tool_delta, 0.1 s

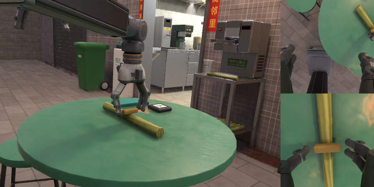R -20 216 719, 1 100 4, 78 -3 62, 73, tips 0 -46 145, 12 44 146, -12 44 147. L -293 -25 715, 0 100 0, 99 0 -16, 126, tips 0 75 145, 12 -74 147, -12 -74 147. Camera 983, 1 22 97, 100 -6 0

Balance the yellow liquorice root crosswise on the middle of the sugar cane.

R500500490500500500501t500500500i500501500m500501500 L500500500500500500500
